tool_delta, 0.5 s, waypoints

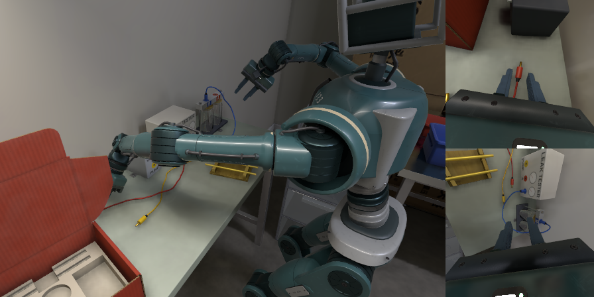R 86 397 997, -53 81 27, -80 -58 17, 31. L -373 633 636, -43 78 -46, -72 0 69, 31. Base. Camera 671, 2 54 84, 100 -3 0

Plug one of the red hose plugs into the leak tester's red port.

R500500500 L492501528499501501500 B500500500
